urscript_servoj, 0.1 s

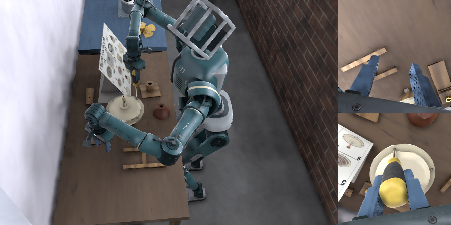R joints 113 25 -92 114 -68 88 42, 345 -42 267, 0 1 -100, -73 69 0, 29. L joints 111 66 -96 92 -80 103 81, 455 391 281, 0 -1 -100, 81 -58 1, 46. Torso joints 350. Base. Camera 221 1126 1371, -3 -64 -76, -100 1 3
servoj([1.9664, 0.4399, -1.6129, 1.9925, -1.1950, 1.5368, 0.7253]) # right
rq_move(189) # right
servoj([1.9439, 1.1502, -1.6711, 1.5982, -1.4041, 1.8018, 1.4133]) # left
rq_move(149) # left
set_torso([0.350])
set_base([0.000, 0.000, 0.0000])

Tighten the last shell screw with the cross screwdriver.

servoj([1.9134, 0.4438, -1.5577, 1.9992, -1.2253, 1.5789, 0.2667]) # right
rq_move(255) # right
servoj([1.9427, 1.1517, -1.6716, 1.5999, -1.4046, 1.8000, 1.4135]) # left
set_base([0.000, 0.000, -0.0001])
